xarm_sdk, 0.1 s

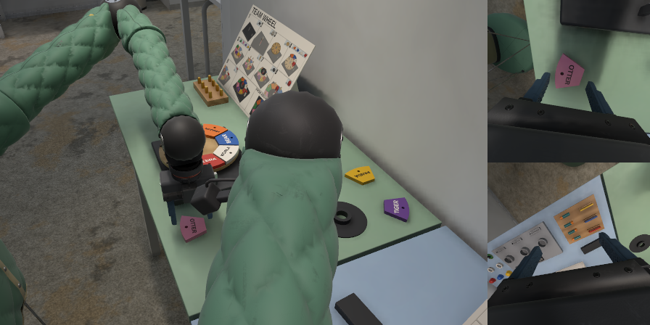R 598 -268 287, 0 0 -100, 11 99 0, 110. L 535 132 44, 0 0 -100, 100 -3 0, 69. Base. Camera 474 -559 706, 20 77 -60, 97 -26 -1
right.set_servo_cartesian([598.1, -267.6, 286.6, 180.0, -0.1, 173.6])
right.set_gripper_position(850)
left.set_servo_cartesian([535.2, 131.9, 44.3, 179.9, 0.0, 88.3])
left.set_gripper_position(536)
base.move(0.0, 0.0, 0.0)

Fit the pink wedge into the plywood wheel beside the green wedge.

left.set_servo_cartesian([535.3, 133.1, 39.2, 179.9, -0.1, 88.3])
base.move(-0.1, 0.0, 0.0)
